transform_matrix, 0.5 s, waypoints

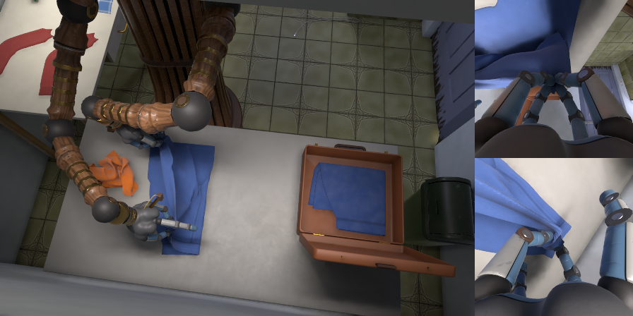R 769 27 131, 7 55 -83, 99 -13 0, 1, tips 0 -15 178, 115 0 177, 0 6 179, -116 0 177. L 434 -29 174, 8 58 -81, -77 -48 -42, 10, tips 0 16 176, 9 0 173, 1 -14 174, -13 1 174. Base. Camera 980 304 1477, -34 -2 -94, 1 100 -2
right matrix: 0.111 0.991 0.074 0.769 0.822 -0.133 0.554 0.027 0.559 -0.001 -0.829 0.131; gripper: 0.001; thumb: 0.000 -0.015 0.178; index: 0.115 0.000 0.177; middle: 0.000 0.006 0.179; ring: -0.116 0.000 0.177
left matrix: 0.628 -0.775 0.077 0.434 -0.659 -0.476 0.583 -0.029 -0.415 -0.417 -0.809 0.174; gripper: 0.010; thumb: 0.000 0.016 0.176; index: 0.009 0.000 0.173; middle: 0.001 -0.014 0.174; ring: -0.013 0.001 0.174
base: 0.000 0.000 0.000

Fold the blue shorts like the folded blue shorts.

right matrix: 0.108 0.991 0.080 0.767 0.803 -0.135 0.581 0.010 0.586 0.001 -0.810 0.113; gripper: 0.000; thumb: 0.000 0.007 0.163; middle: 0.000 -0.027 0.151
left matrix: 0.625 -0.776 0.083 0.426 -0.646 -0.456 0.612 -0.057 -0.437 -0.436 -0.786 0.118; gripper: 0.000; thumb: 0.000 -0.001 0.165; index: -0.012 0.000 0.158; middle: 0.000 0.009 0.158; ring: 0.010 0.000 0.158
